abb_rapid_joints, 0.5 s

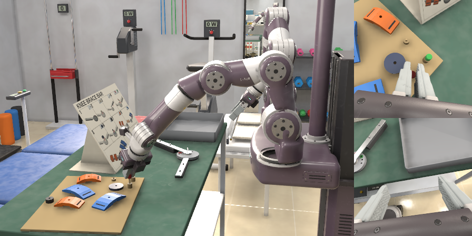R joints 79 4 30 125 77 40 31, 251 -442 134, 64 -1 -77, 0 -100 0, 94. L joints 5 9 78 50 63 34 77, 552 122 61, 43 -46 -78, -73 -68 0, 12. Torso joints 675. Base. Camera 89 1379 614, 22 -94 -26, -98 -22 -2
T_ROB_R: MoveAbsJ [79.4,4.0,30.2,125.4,76.6,40.3,31.4], vmax, fine, tool0;
T_ROB_R: g_MoveTo 94.0;
T_ROB_L: MoveAbsJ [5.2,9.0,77.9,49.6,63.0,33.8,76.6], vmax, fine, tool0;
T_ROB_L: g_MoveTo 12.4;
Set_torso [674.8];
Set_base [0.0,0.0,0.0];

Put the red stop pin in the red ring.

T_ROB_L: MoveAbsJ [5.2,5.3,74.4,53.9,59.1,35.3,81.4], vmax, fine, tool0;
T_ROB_L: g_MoveTo 7.1;
Set_base [-0.1,0.0,0.0];
